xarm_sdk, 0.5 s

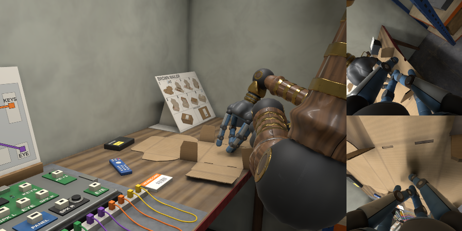R 643 -261 40, 29 37 -88, -80 60 -1, 0, tips 0 26 161, 26 5 188, -1 35 190, -32 4 190. L 449 -213 84, 24 -80 -55, -96 -10 -28, 0, tips 0 -26 162, 32 -6 190, -1 -34 190, -31 -1 189. Base. Camera 92 731 401, 63 -75 -22, -77 -64 1
right.set_servo_cartesian([642.6, -261.3, 40.4, -179.5, 28.1, -127.0])
right.set_gripper_position(0)
right.move_thumb(0.0, 26.4, 161.5)
right.move_index(25.6, 5.3, 188.0)
right.move_middle(-1.0, 34.7, 189.8)
right.move_ring(-31.6, 3.6, 189.7)
left.set_servo_cartesian([448.8, -213.1, 84.0, -153.4, -51.7, -105.7])
left.set_gripper_position(0)
left.move_thumb(0.0, -25.5, 162.3)
left.move_index(31.9, -5.6, 189.5)
left.move_middle(-0.9, -34.2, 189.8)
left.move_ring(-31.2, -1.0, 189.3)
base.move(0.0, 0.0, 0.0)

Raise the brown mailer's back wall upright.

right.set_servo_cartesian([641.6, -260.8, 33.9, -179.9, 28.2, -127.2])
right.move_thumb(0.0, 28.1, 160.0)
right.move_index(53.2, 5.9, 192.4)
right.move_middle(-1.0, 32.2, 189.5)
right.move_ring(-31.6, 3.7, 189.7)
left.set_servo_cartesian([479.4, -196.1, 112.6, -151.4, -59.3, -115.3])
left.move_thumb(0.0, -26.6, 161.3)
left.move_index(31.6, -5.6, 189.4)
left.move_middle(-0.9, -32.8, 189.4)
left.move_ring(-33.7, -6.2, 189.7)
base.move(0.0, -0.1, 0.0)
